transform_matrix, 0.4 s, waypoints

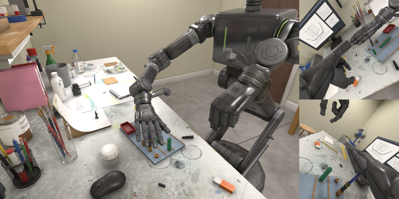R 626 80 76, 20 42 -88, 37 80 47, 28, tips 56 104 75, 27 141 100, 4 153 102, -17 145 97, -40 123 85. L 495 236 178, 0 0 -100, -98 18 0, 12, tips 15 -28 124, 15 -66 126, 7 -44 74, -10 -40 66, -21 -39 60. Base. Camera 898 478 511, -48 -73 -48, -82 57 -4
right matrix: -0.906 0.374 0.198 0.626 0.423 0.802 0.423 0.080 -0.001 0.467 -0.884 0.076; gripper: 0.028; thumb: 0.056 0.104 0.075; index: 0.027 0.141 0.100; middle: 0.004 0.153 0.102; ring: -0.017 0.145 0.097; little: -0.040 0.123 0.085
left matrix: -0.179 -0.984 0.002 0.495 -0.984 0.179 0.002 0.236 -0.002 -0.002 -1.000 0.178; gripper: 0.012; thumb: 0.015 -0.028 0.124; index: 0.015 -0.066 0.126; middle: 0.007 -0.044 0.074; ring: -0.010 -0.040 0.066; little: -0.021 -0.039 0.060
base: 0.000 0.000 0.000

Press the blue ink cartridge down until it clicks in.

right matrix: -0.906 0.373 0.201 0.626 0.424 0.801 0.423 0.078 -0.003 0.468 -0.883 0.068; gripper: 0.029; thumb: 0.056 0.104 0.074; index: 0.026 0.143 0.097
left matrix: -0.179 -0.984 0.002 0.495 -0.984 0.179 0.002 0.235 -0.003 -0.002 -1.000 0.178; gripper: 0.013; index: 0.015 -0.065 0.126; ring: -0.010 -0.040 0.065
